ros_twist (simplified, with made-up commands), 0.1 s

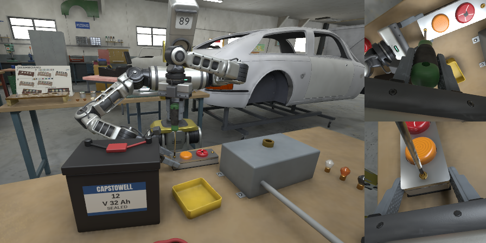R 416 -92 27, -5 84 -54, 100 7 0, 71. L 417 -88 211, -1 0 -100, 53 85 -1, 34. Base. Camera 1065 -221 426, -91 23 -34, 23 97 2

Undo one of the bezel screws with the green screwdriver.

right_twist: {linear: {x: 0.000, y: 0.000, z: 0.000}, angular: {x: 0.00, y: 0.00, z: 0.00}}
right_gripper: {position: 0.060}
left_twist: {linear: {x: 0.003, y: 0.005, z: -0.035}, angular: {x: -0.01, y: 0.00, z: 0.26}}
left_gripper: {position: 0.001}
cmd_vel: {linear: {x: 0.000, y: 0.000}, angular: {z: 0.00}}
